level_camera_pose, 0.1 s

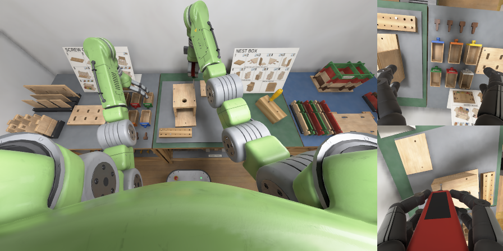R 31 505 566, 1 100 1, -16 2 -99, 33, tips 20 -24 146, 18 25 145, -18 27 146, -18 -23 145. L -310 544 428, 1 100 0, -100 1 -6, 126, tips 18 89 137, 18 -89 137, -18 -89 137, -18 89 136. Base. Head 0 65. Camera 788, 0 91 42, 100 0 0
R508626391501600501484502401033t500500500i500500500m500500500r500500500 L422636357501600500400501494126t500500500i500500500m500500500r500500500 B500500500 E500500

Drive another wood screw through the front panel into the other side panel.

R508630391500600501483501401019t499540477i500448467m500446465r500549467 Li500499499m500499499r500501500
